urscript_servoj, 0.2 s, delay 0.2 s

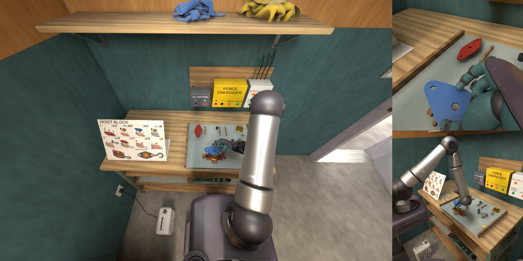R joints 12 57 -12 112 -83 -64 69, 468 43 113, -17 65 -74, 95 31 5, 33, tips 15 14 125, 15 79 125, 6 45 63, -11 43 56, -22 42 51. Torso joints 824. Base. Camera 19 155 864, 63 2 -78, 3 -100 0
servoj([0.2008, 0.9980, -0.2055, 1.9503, -1.4464, -1.1103, 1.2095])
rq_move(168)
set_thumb([0.015, 0.014, 0.125])
set_index([0.015, 0.079, 0.125])
set_middle([0.006, 0.045, 0.063])
set_ring([-0.011, 0.043, 0.056])
set_little([-0.022, 0.042, 0.051])
set_torso([0.824])
set_base([0.000, 0.000, 0.0000])

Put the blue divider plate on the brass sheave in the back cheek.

servoj([0.2076, 1.0391, -0.2232, 1.8662, -1.5666, -1.1538, 1.2472])
rq_move(207)
set_thumb([0.018, 0.046, 0.117])
set_index([0.018, 0.048, 0.117])
set_base([0.000, 0.000, 0.0001])
